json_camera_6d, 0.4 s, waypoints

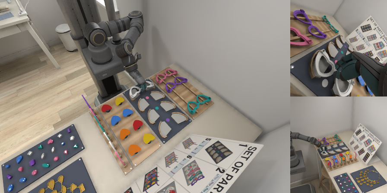R -22 -47 737, 3 59 81, 59 64 -48, 7, tips 12 32 104, 19 52 105, 5 52 105. Base. Camera 1434, -2 -57 -82
{"arm": {"position": [-0.022, -0.047, 0.737], "rotation": [0.804, -0.493, 0.331, 0.593, 0.643, -0.484], "gripper": 0.007, "thumb": [0.012, 0.032, 0.104], "index": [0.019, 0.052, 0.105], "middle": [0.005, 0.052, 0.105]}, "base": [0.000, 0.000, 0.000]}

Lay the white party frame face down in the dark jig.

{"arm": {"position": [-0.020, -0.038, 0.747], "rotation": [0.799, -0.498, 0.336, 0.600, 0.639, -0.481], "gripper": 0.000, "thumb": [0.014, 0.043, 0.100], "index": [0.019, 0.046, 0.104], "middle": [0.006, 0.047, 0.103]}, "base": [0.000, 0.000, 0.000]}
